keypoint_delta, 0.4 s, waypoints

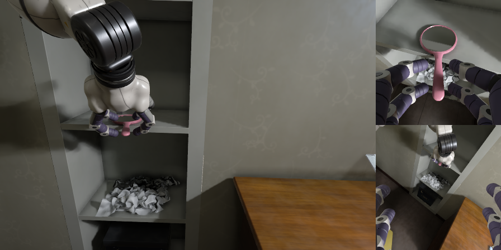R 8 -62 13, -29 49 82, 79 -35 50, 202, tips 29 -117 235, 29 116 235, -29 116 235, -29 -116 235. L -201 192 586, -18 70 69, 97 0 26, 43, tips 30 34 234, 29 -35 234, -29 -35 234, -29 35 235. Camera 1165, 1 31 95, 100 -3 0

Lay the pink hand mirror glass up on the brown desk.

R500500500i500500500m500500500r500500500 L501496500502498501494498499t500500500i500499500m500500500r500500500
